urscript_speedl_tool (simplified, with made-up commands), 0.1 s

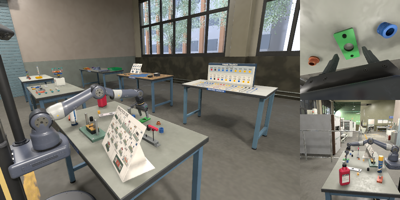R -74 535 1315, 16 97 18, -74 0 67, 74. Base. Camera 580, -1 29 96, 100 4 0

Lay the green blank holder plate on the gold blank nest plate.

speedl(in_tool([0.017, -0.003, 0.069, -0.01, -0.11, -0.08]), a=5)
rq_move(84)
set_base([0.000, 0.000, 0.00])
